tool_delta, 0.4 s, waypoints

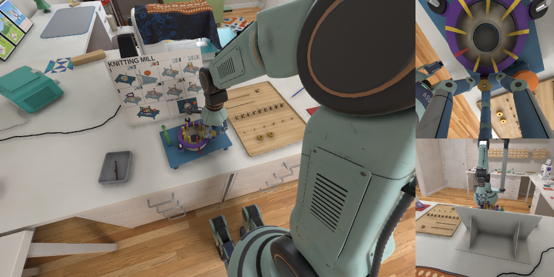R 21 521 377, 0 100 -1, 57 1 82, 20, tips 0 -18 147, 16 6 146, -15 12 146. Camera 642, 0 83 55, 100 0 0

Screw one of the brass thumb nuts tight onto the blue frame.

R500500500500500538486t500513494i482498491m513485491
